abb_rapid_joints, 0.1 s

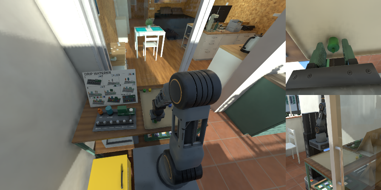R joints -3 17 138 0 25 0, 362 15 40, 1 0 -100, 5 -100 0, 40. Torso joints 486. Base. Head -7 47. Camera 19 157 693, 68 -8 -73, -12 -99 0
MoveAbsJ [-2.9,17.0,138.0,-0.5,24.5,0.5], vmax, fine, tool0;
g_MoveTo 39.6;
Set_torso [485.7];
Set_base [0.0,0.0,0.0];
Set_head [-7.1,47.0];

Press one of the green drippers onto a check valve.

MoveAbsJ [-2.9,19.4,138.0,-0.5,22.1,0.6], vmax, fine, tool0;
Set_base [-0.1,0.0,0.0];
